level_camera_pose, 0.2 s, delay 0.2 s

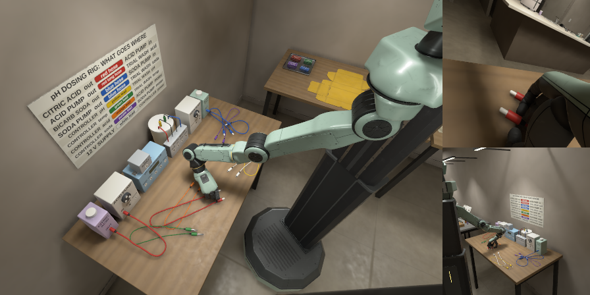R -5 1118 586, 16 99 2, 42 -5 -90, 11, tips 22 35 128, 23 78 130, 8 52 89, -13 48 80. Base. Camera 1976, 2 78 62, 100 -3 0
R499780397516599502542495410011t500500500i500500500m500500500r500500500 B500500500

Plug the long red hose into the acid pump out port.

R499780397516599502542495410004t500504500i501493500
